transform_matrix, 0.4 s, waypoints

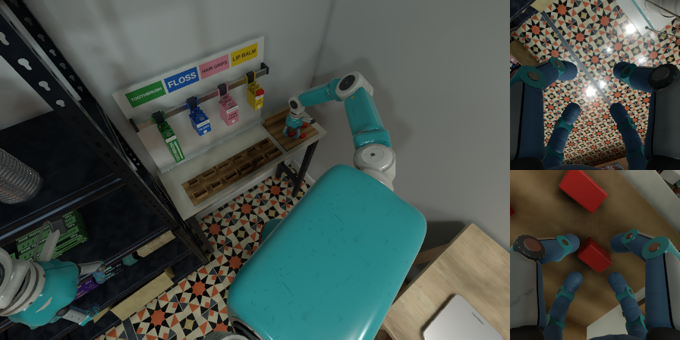R 441 -550 23, -2 1 -100, 32 95 0, 42, tips 0 -28 123, 27 0 123, 0 27 123, -27 0 123. L 294 358 516, 1 0 -100, 0 -100 0, 48, tips 0 31 123, 30 0 124, 0 -30 124, -30 0 124. Base. Camera 61 186 976, 33 -39 -86, -75 -67 1
right matrix: -0.946 0.325 -0.016 0.441 0.325 0.946 0.009 -0.550 0.018 0.004 -1.000 0.023; gripper: 0.042; thumb: 0.000 -0.028 0.123; index: 0.027 0.000 0.123; middle: 0.000 0.027 0.123; ring: -0.027 0.000 0.123
left matrix: 1.000 0.002 0.007 0.294 0.002 -1.000 0.002 0.358 0.007 -0.002 -1.000 0.516; gripper: 0.048; thumb: 0.000 0.031 0.123; index: 0.030 0.000 0.124; middle: 0.000 -0.030 0.124; ring: -0.030 0.000 0.124
base: 0.000 0.000 0.000

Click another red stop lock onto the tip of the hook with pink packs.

right matrix: -0.944 0.328 -0.016 0.442 0.328 0.945 0.009 -0.550 0.017 0.003 -1.000 0.019; index: 0.028 0.000 0.123; ring: -0.027 0.000 0.122
left matrix: 1.000 0.002 0.007 0.294 0.002 -1.000 0.002 0.359 0.007 -0.002 -1.000 0.516; index: 0.031 0.000 0.124; middle: 0.000 -0.031 0.124; ring: -0.031 0.000 0.124
